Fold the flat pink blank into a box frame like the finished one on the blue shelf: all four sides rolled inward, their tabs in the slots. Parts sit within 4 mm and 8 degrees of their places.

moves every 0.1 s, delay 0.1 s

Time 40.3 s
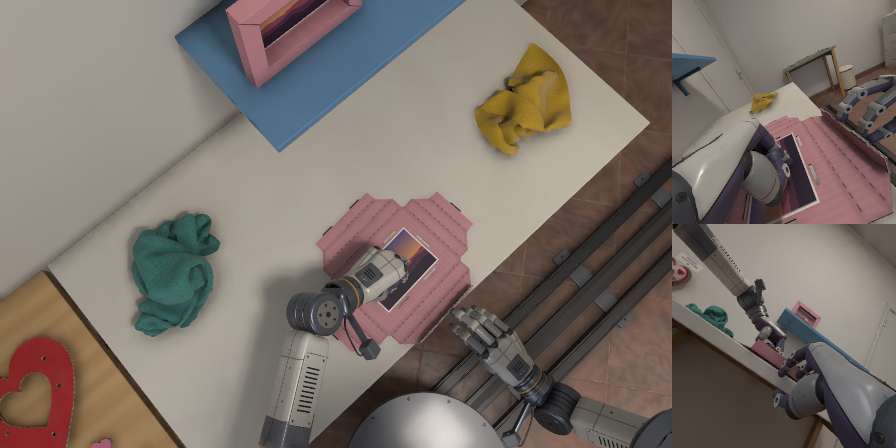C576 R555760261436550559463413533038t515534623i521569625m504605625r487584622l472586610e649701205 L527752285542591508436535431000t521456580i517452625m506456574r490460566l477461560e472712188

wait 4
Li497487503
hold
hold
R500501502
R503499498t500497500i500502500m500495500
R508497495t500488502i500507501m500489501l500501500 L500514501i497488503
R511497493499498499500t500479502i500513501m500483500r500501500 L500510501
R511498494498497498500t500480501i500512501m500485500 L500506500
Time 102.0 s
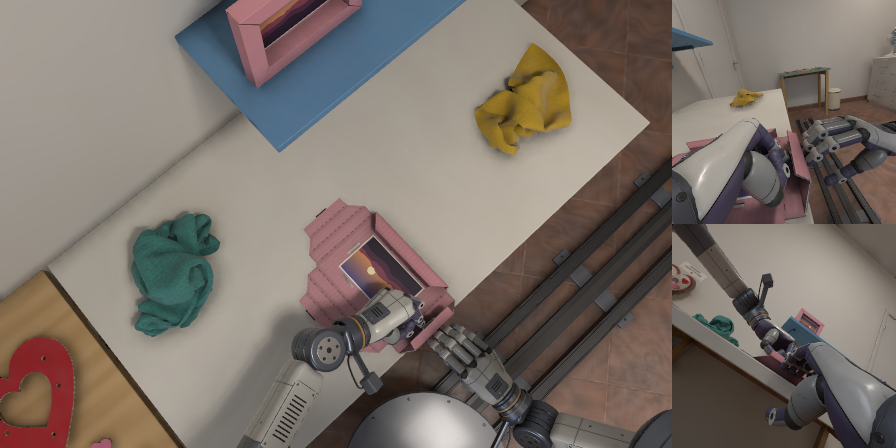C576 R544758253435547560466412531059t515509625i521584626m504582625r488585621l473587609e645705204 L535752264560579489443532424000t521456580i517452624m506456574r490460566l477461560e455705183

Rm500511500
R500499504
R503502501500500499500
R508507495499500499500m500511501r500499500 L502522498499500504500
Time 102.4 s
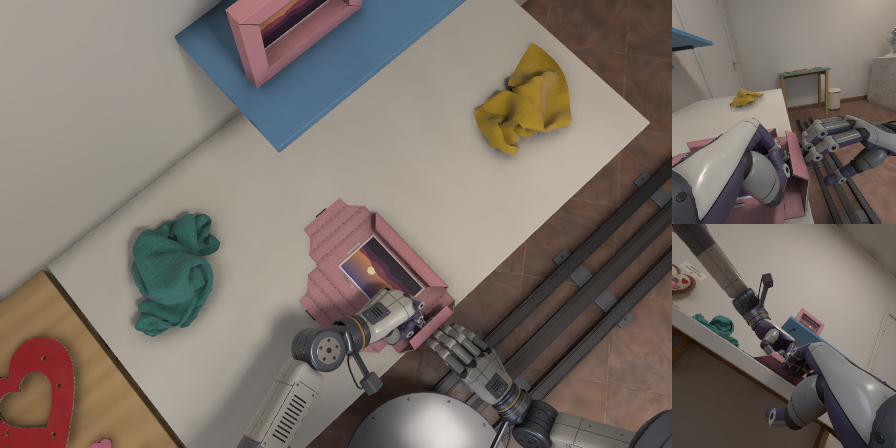C576 R544758253435547560466412532060t515509625i521584626m504583625r488586621l473587609e645705204 L535752264560580489443532424000t521456580i517452624m506456574r490460566l477461560e455705183

R512512490498500498500 L501521499
R511514491498500498500m500505500 L500520500
R508512495498500498500t500511500i500489500m500491500r500488500l500488500 L500516500
R505507500 L500512500500500504500
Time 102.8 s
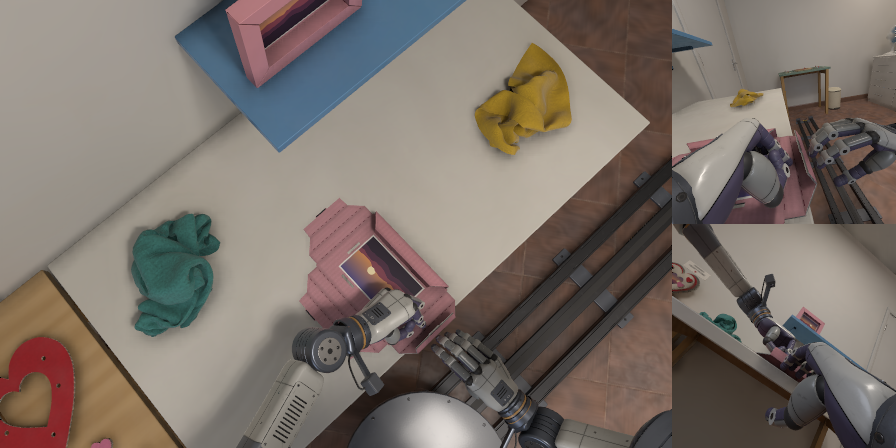C576 R548762249436549559464413533065t515509625i521584626m504593626r488585621l473587609e646704202 L535752264559580489443532424000t521456580i517452624m506456574r490460566l477461560e454704183

Rt500510500i500488500m500489500r500488500l500490500 L500505501501500505500
R501501504t500510500i500488500m500488500r500489500l500489500 L500496501503500506500
R500500504t500510500i500494500m500487500r500495500l500496500 L496490509506500507500
R500498504t500504499i500495499m500487499r500495500l500495500 L488486521509500509500i499499500
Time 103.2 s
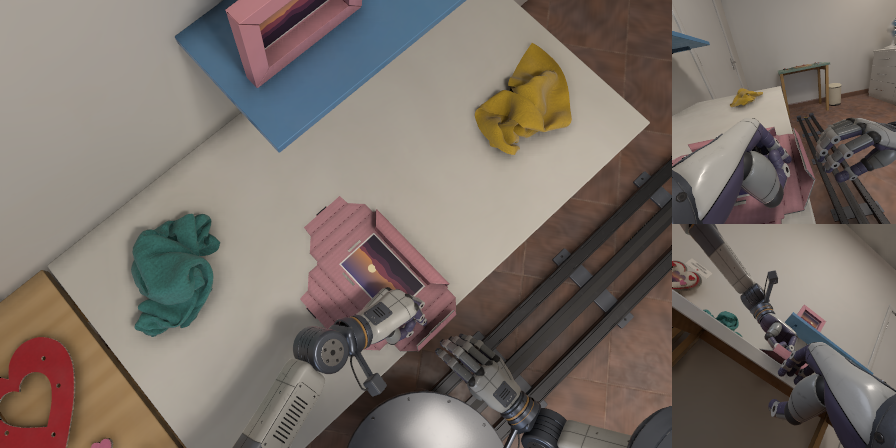C576 R549763249436550559463413534037t515522625i521569626m504579626r488570622l472572610e646704202 L534752264555583490441530425000t521456580i516444627m506456574r490460566l477461560e452703183

R499497504t500504499m500494499l500497500 L478490533511500511500i501508498e498484517
R499497504i500498500m500494500 L472497542513500512500i501509498e503486519
R498497505t501508498i500496499m500499499 L475504537511500510500
R498497506t500501500i500499500m500497500 L485510522505500504500i500502499
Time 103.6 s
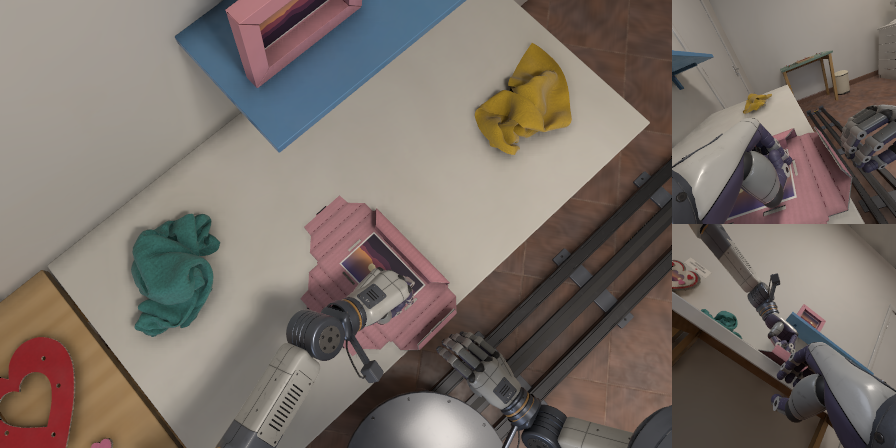C576 R549762251436550559463413534022t515528624i521564625m504567625r488565622l473567610e646703203 L527748276543590503437532429000t521456580i517450625m506456574r490460566l477461560e451697189

R498496505t501510498i500495499m500497499 L495512506500500500500i500501500
R499495504t500498501i500502500m500498500 L499512500
R499495503t500506498i500497499m500498499 L500512499
Rt499495502i500503501m500501501 L500514499i500501500
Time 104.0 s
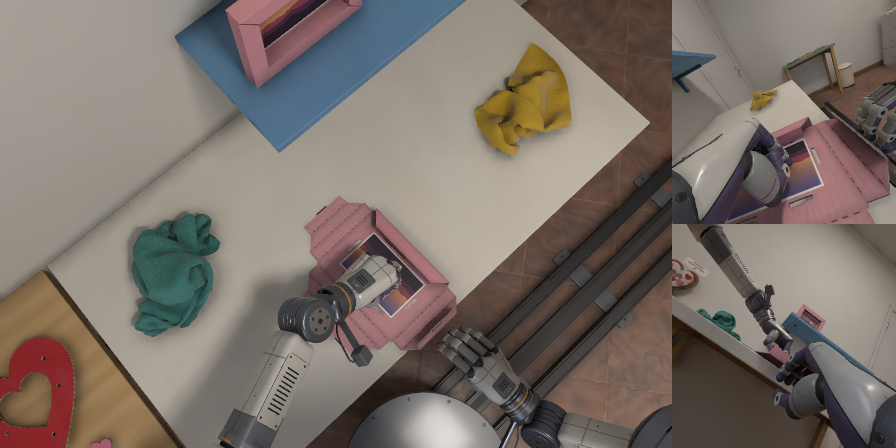C576 R548760253436550559463413534012t516535623i521561624m504563625r488565622l473566610e647703203 L523752282541591506436533431000t521456580i517452624m506456574r490460566l477461560e455699191

Rm500501501 L500516499
Li500499501
Rt500498500 L499516498498500501500
Li499497501
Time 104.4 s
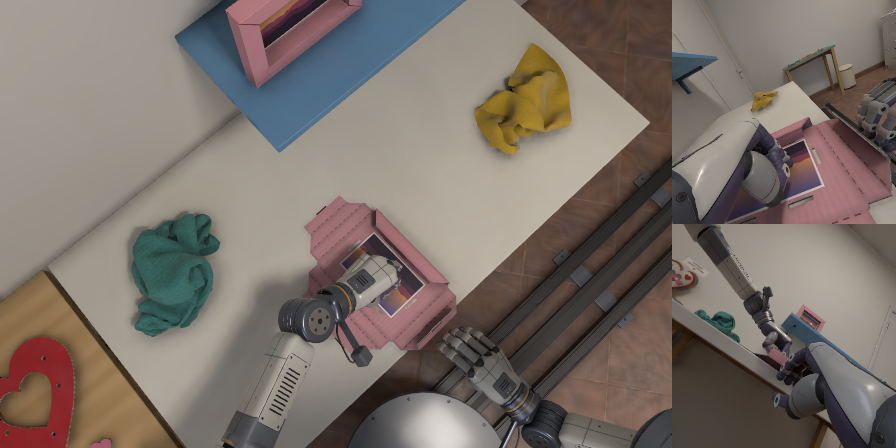C576 R548760253436550559463413533018t515531625i521563625m504564625r488565622l473566610e647703204 L523752282541591508436535431000t521456580i518454624m506456574r490460566l477461560e456699191

Li500499500
hold
Li499497501
R500501503 Li499495502
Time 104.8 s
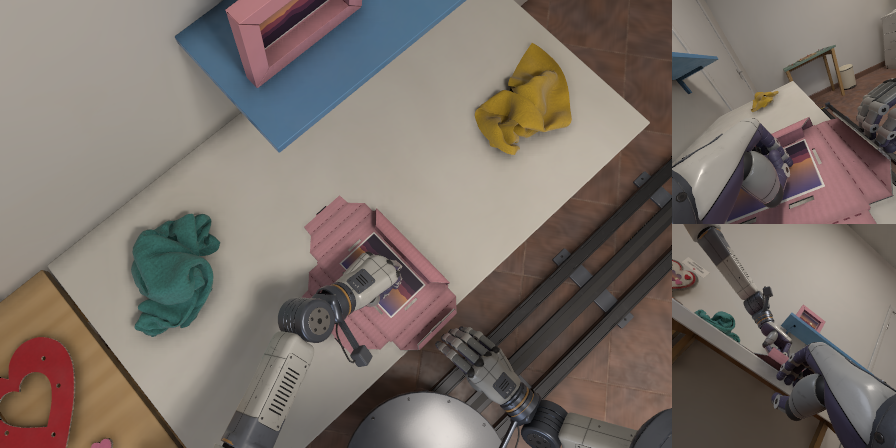C576 R548760253436550559463413534019t515530624i521563625m504564625r488565622l473566610e647703204 L523752282541591507437535431000t521456580i518454624m506456574r490460566l477461560e456699191

R499502504 Li499496502
Li499497501
hold
hold
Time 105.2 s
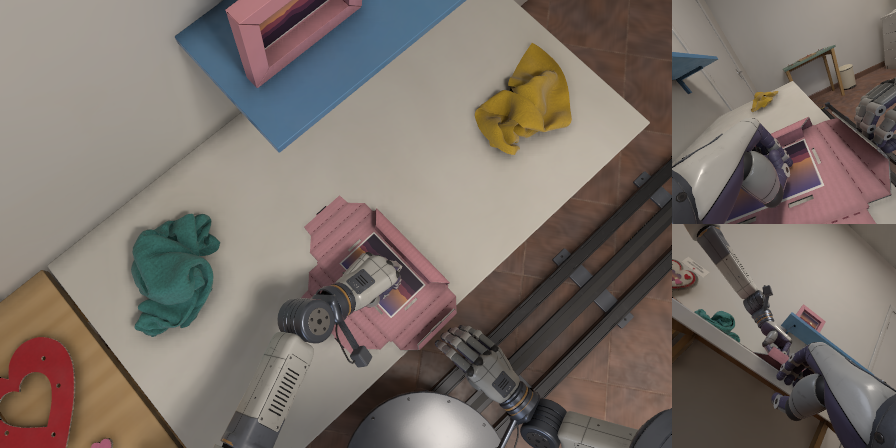C576 R548760254436550559463413533019t515530624i521563625m504564625r488565622l473566610e647703204 L523752282541591507436535431000t521456580i517454624m506456574r490460566l477461560e456699191

R498497509500499501500 Li499496501
R496493515501499502500
R496492515
R496494510500500500500 Li499495501
R496490507499500499500 Li499494502
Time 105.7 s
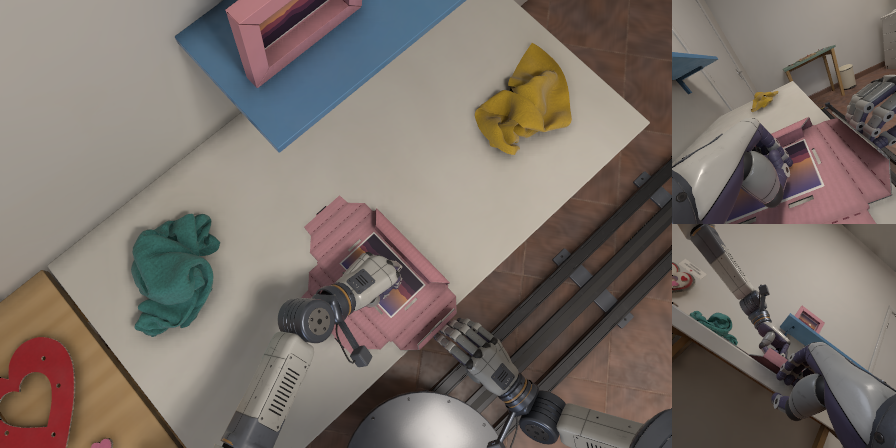C576 R547758257435548559464412532018t515530624i521563625m504563625r488565622l473566610e647703206 L523752282541591507436535431000t521456580i517453624m506456574r490460566l477461560e456699191

R495486507498500498500 Li498493502
R494484509498500497500e507493500 Li498492502
R493484510498500498500m500504501 Li499493502
R492486511m500505502 Li499497501
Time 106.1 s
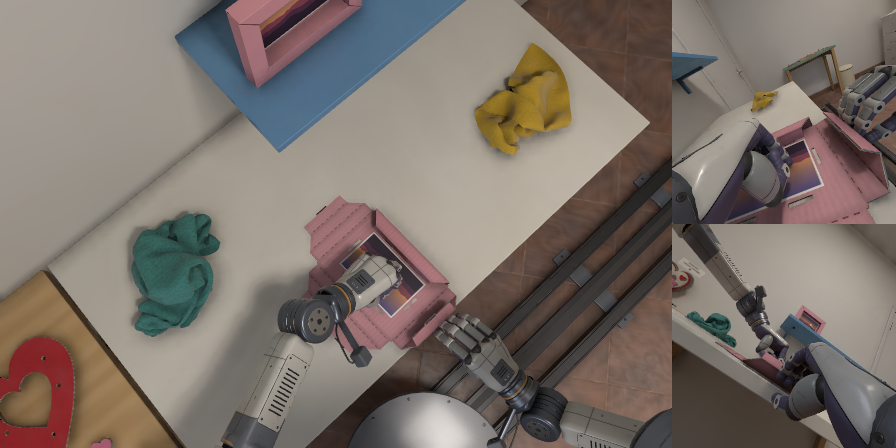C576 R545753259436551558462414534017t515530624i521563625m504561624r488564621l473566610e649701206 L523752282541591507436535431000t521456580i517452624m506456574r490460566l477461560e456699191

R491489512r499501500 Li500499501
R489492513501500502500i500501500m499506502 Li500500501
R489494513503500503500m499506502 Li499497501
R490497512504500505500m499506502 Li500501499
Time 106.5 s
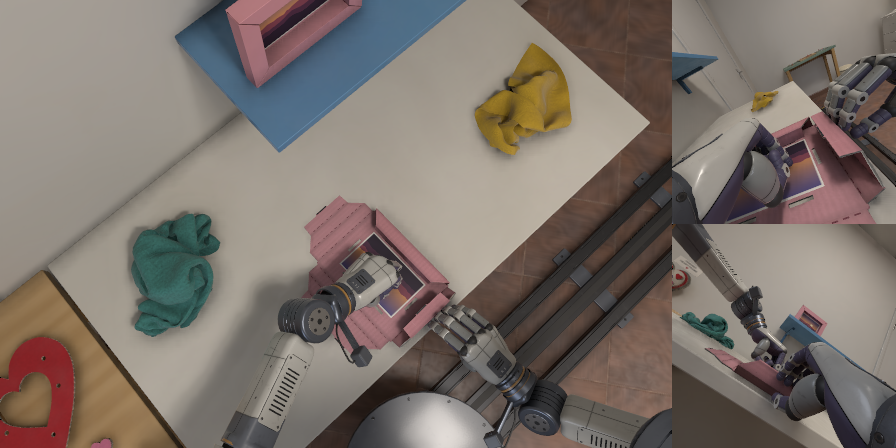C576 R542748262436551558462414534017t515530624i521563625m504562625r487564621l473566610e649702206 L523752282541591507436535431000t521456580i518453624m506456574r490460566l477461560e456700191

R491500511505500506500i500502501
R492501510505500506500m500506502 L500515499i500502499
R493501509505500506500 L499514498
R494500507i500499500 L499513498i499498500
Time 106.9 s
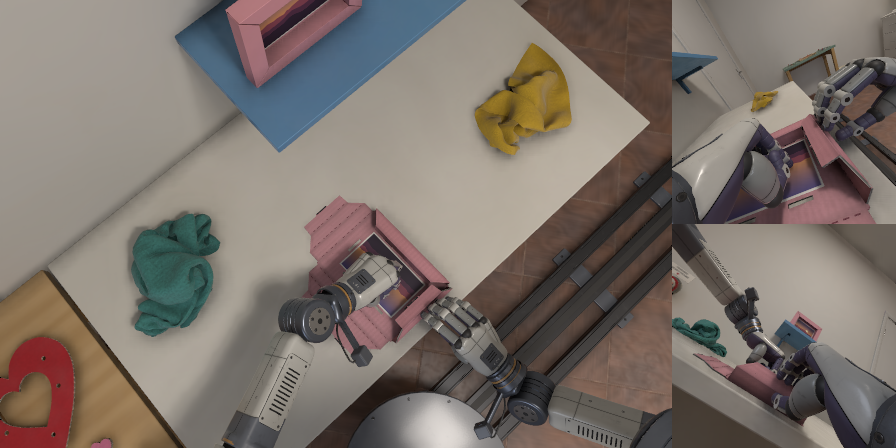C576 R539746266433542561468409528020t515530624i521565626m504564625r487564621l473566610e645706209 L523752282541591507436534431000t521456580i518455623m506456574r490460566l477461560e456700191

R496500505m500502501
R498500503500500500500m500498499 Li499497501
Rm500496499
Rt501501500i500501499 Li499497501
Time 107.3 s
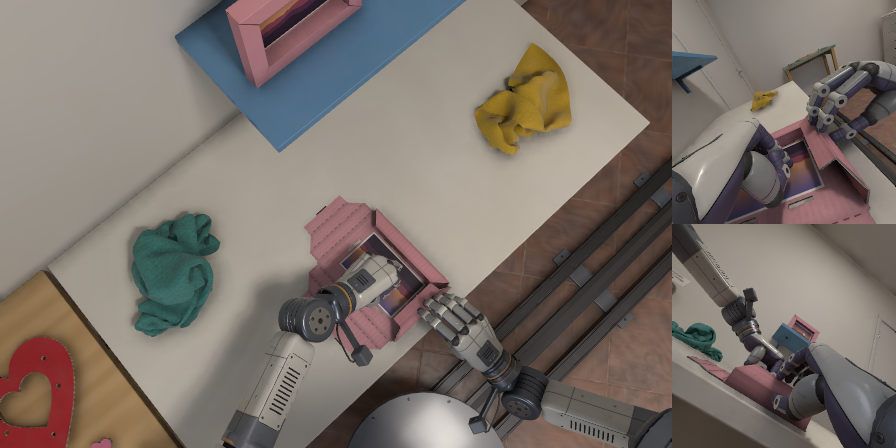C576 R538746267431538562471408526021t514529624i521563626m504568626r487564621l473566610e644707211 L523752282541591507436534431000t521456580i518455623m506456574r490460566l477461560e456699191

Li500499500
hold
Rm501498500 Li499497501
Rt501502500i500501501
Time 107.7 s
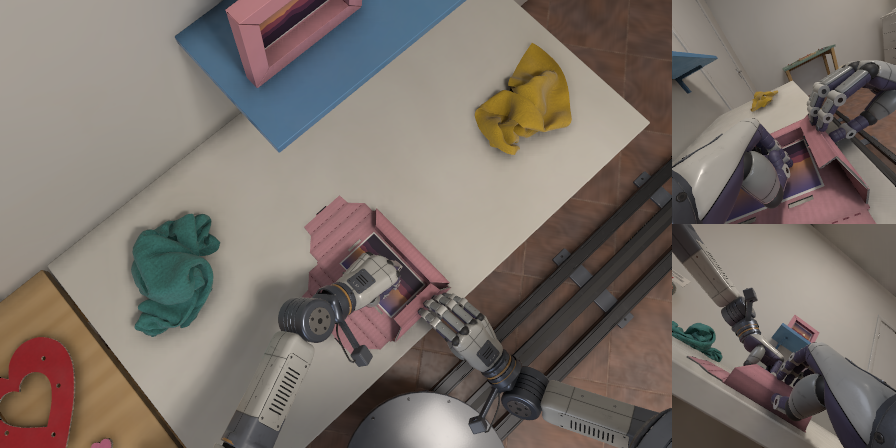C576 R538746267431538562472408525020t515529625i521563625m504565626r487564621l473566610e644707211 L523752282541591507436534431000t521456580i518455624m506456574r490460566l477461560e456699191

R499502502m500498499
R498504503498500499500m500498499 Li499496501
R498505503497500497500
R498505503495500494500t501502499m500498499
R498505503494500493500
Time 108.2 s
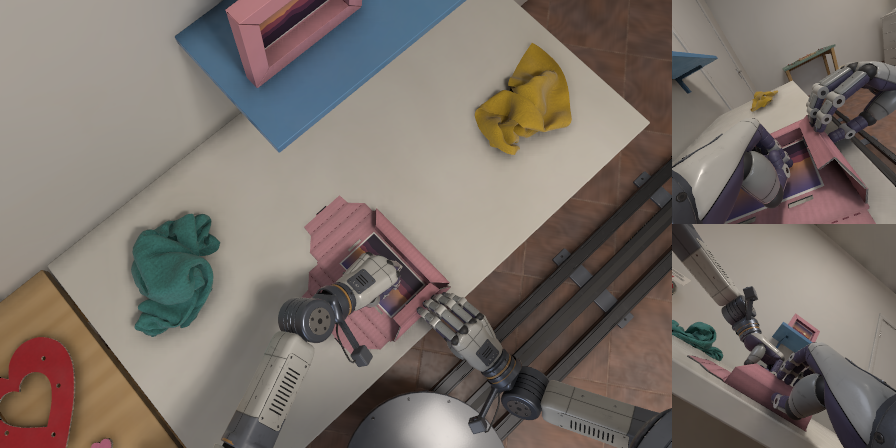C576 R537746268432540561470408527020t515530625i521565626m504565626r487564621l473566610e644707210 L523752282541591507436534431000t521456580i518454624m506456574r490460566l477461560e456699191

R497505503492500492500 Li499495501
R497505504492500491500m500495498
R498505504492500491500t500499500i500497499
R499505503494500494500m500496498r501496500l500496500
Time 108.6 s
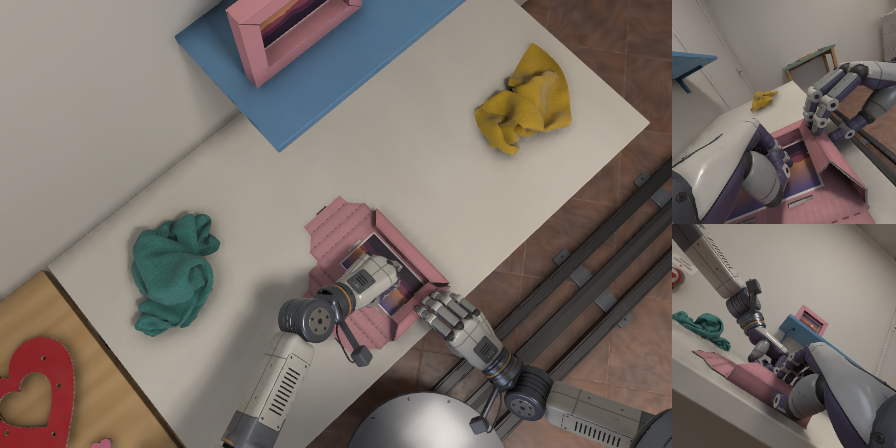C576 R537747268436551558462414534020t515532624i521566626m504567626r487565621l473566610e645706207 L523752282541591507436534431000t521456580i518454624m506456574r490460566l477461560e456699191

Rt500503500i500495499m500496499r501494500l500495500 Li499495502
R500505502498500498500t500505499i500495499r500499500
Rr500497499
Li499494502
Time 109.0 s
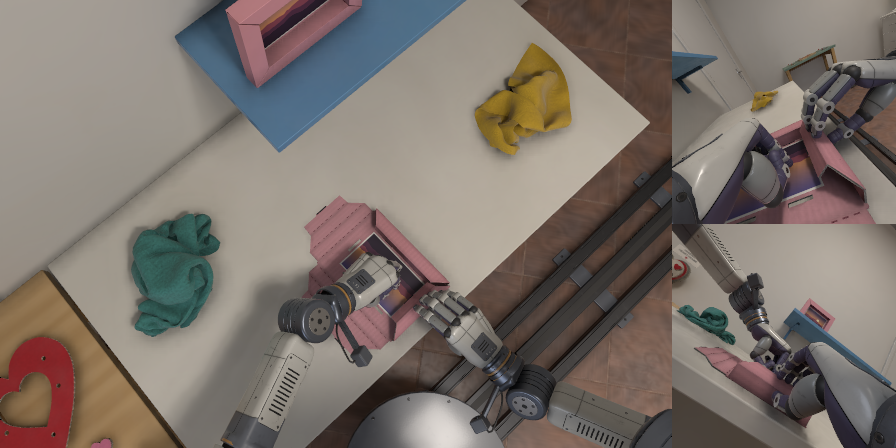C576 R537747269439557555457418538018t516532624i521565626m504567626r487565622l473562610e645705204 L523752282541591507436534431000t521456580i517454624m506456574r490460566l477461560e456699191

Rt500505499i500495499 L500513499
R499504502496500496500t500506498i500494498
R499503502492500492500t500507498i500493498m500495498
R499502502490500490500t500506498i500493498m500495498
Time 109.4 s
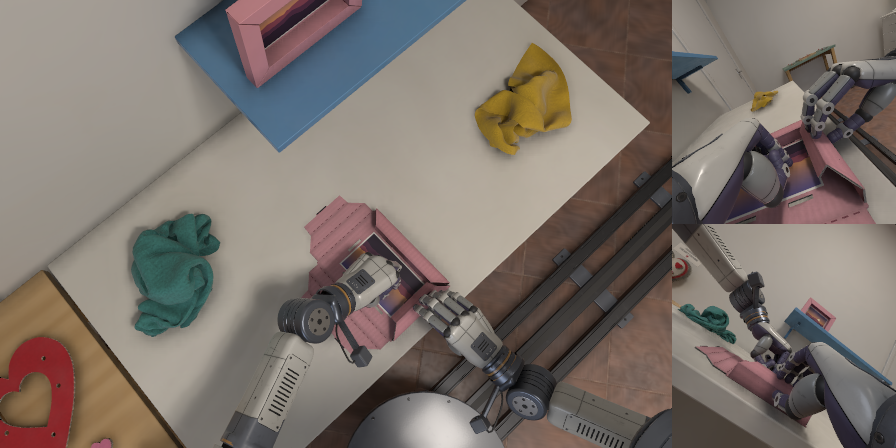C576 R537747269440559555456419539018t516533623i521565626m504568626r487563622l473561610e644705203 L523752282541591507436534431000t521456580i517453624m506456574r490460566l477461560e455699191

R499502501490500489500t500505499
R500503501490499490500t500503500i500494499m500496499 Li498494502
R500503501491499491500t500501500i500495499
R500504501494500494500t500503499i500494498
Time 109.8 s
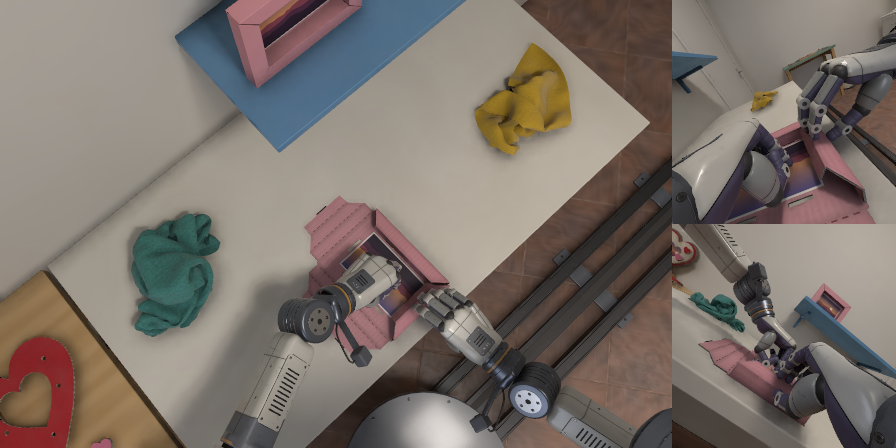C576 R536747269449572547446431548016t516535623i521565626m504567625r487562621l473561610e638705190 L523752282541591507436534431000t521456580i517453624m506456574r490460566l477461560e455699191

Rt500501499i500495498
Rt500499500i500496499m500497499 Li498493502
hold
Rt500502500i500495499
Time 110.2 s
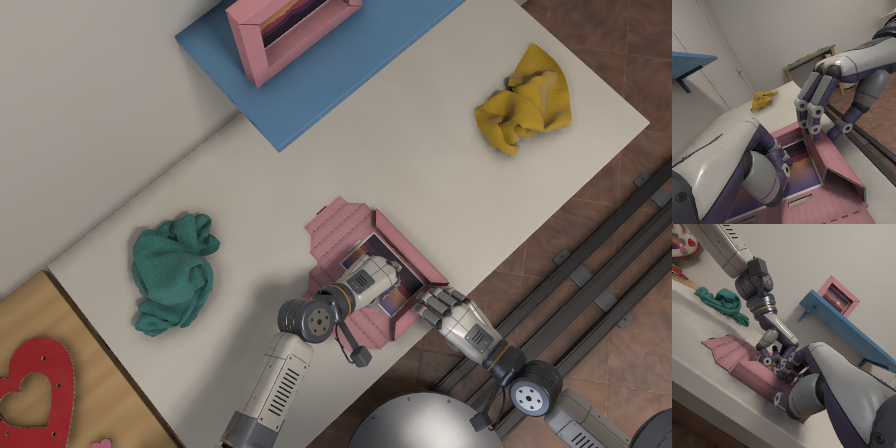C576 R537747269452576544443435551017t516534623i521565625m504567625r487562621l473561610e633706184 L523752282541591507436534431000t521456580i517453624m506456574r490460566l477461560e455699191

R501505500500499500500
R503507498502499502500
R504508497502500503500t500503499i500494499
R502509499t500502499
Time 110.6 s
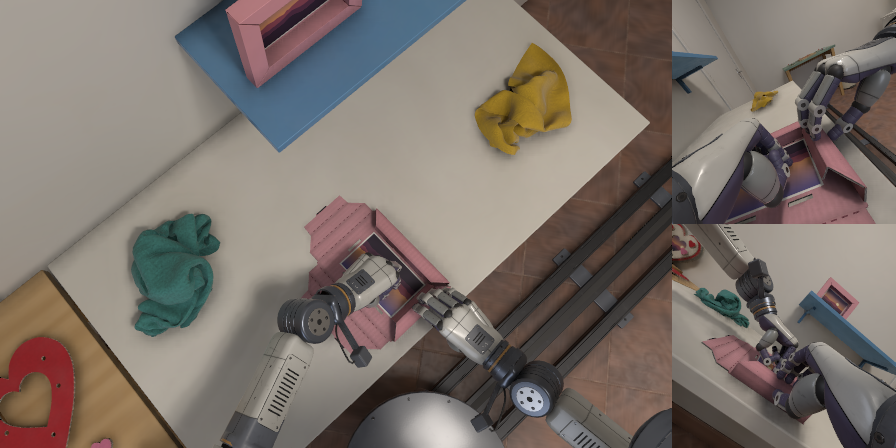C576 R537747268451575545444434550016t516535623i521565626m503567625r487562621l473561610e636705186 L523752282541591507436534431000t521456580i517452624m506456574r490460566l477461560e455699191

Rt500500499i500495499
R499506502t500499500
hold
Rt500503499i500494498m501496499
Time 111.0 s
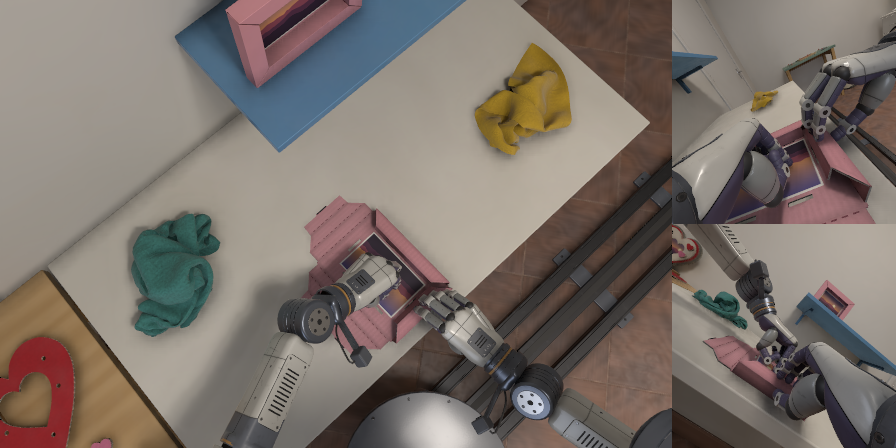C576 R537748268450573546446432549016t516535623i521565626m503567625r487562621l473561610e638705189 L523752282541591507436534431000t521456580i517452624m506456574r490460566l477461560e455699191

Rt500504499
Li498493502
Rt500504499
R500504501498499499500t500505499i499493498
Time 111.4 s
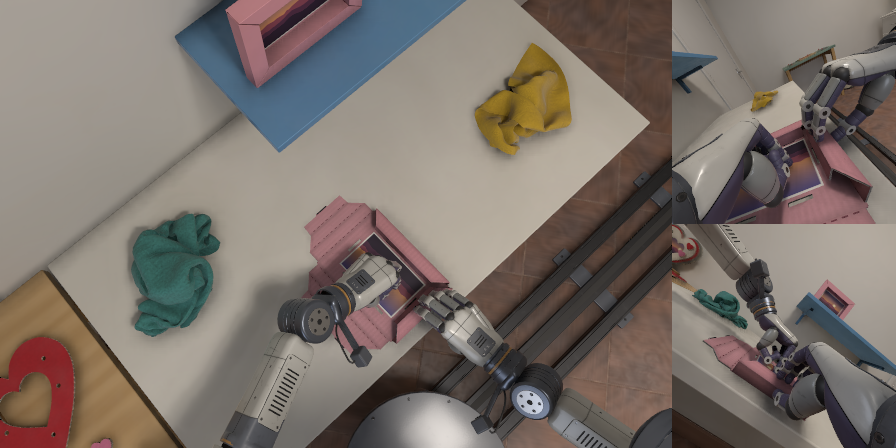C576 R537748268450573546446432549016t516535623i521565626m504566625r487561621l473561610e638705189 L523752282541591507436534431000t521456580i517452624m506456574r490460566l477461560e455699191

R498504503497499497500
R497503504495499495500 Li498492502
R497503504495500495500m500496499
R497504504496500496500t500504499i500494498
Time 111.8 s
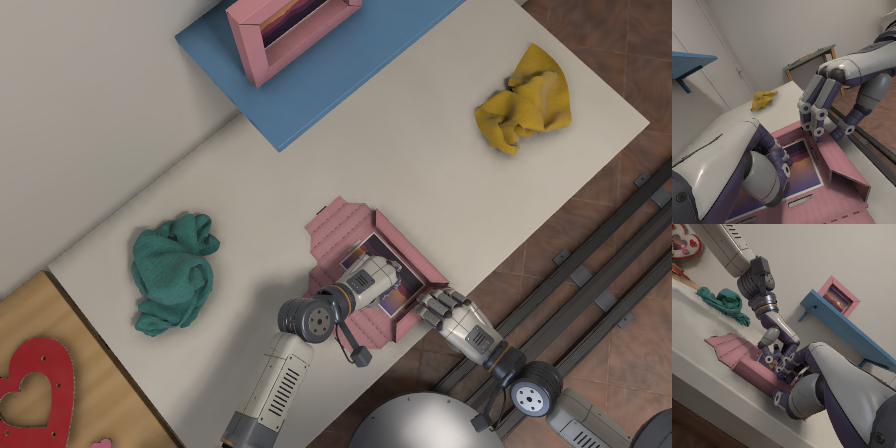C576 R537748268452577543443436551015t516535623i521565625m504566625r487561621l473561610e635706185 L523752282541591507436534431000t521456580i517452624m506456574r490460566l477461560e455699191

R498504503497500497500t500503499e484504488
Ri500495499m500497499e491502493
hold
Rt501506499i500494499 Li498491502
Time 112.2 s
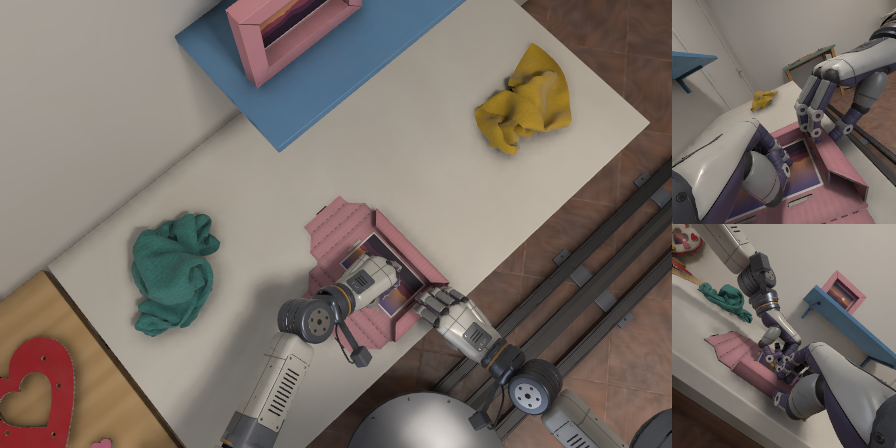C576 R536748269455579541441439553015t515535623i521565625m504566625r487562621l473561610e628707180 L523752281541591507436534431000t521456580i517452624m506456574r490460566l477461560e455699191

hold
R499505502t501505499
R499505503498500499500t500503499i500495498 Li498490503
R498505504498500498500t500501500i500496499
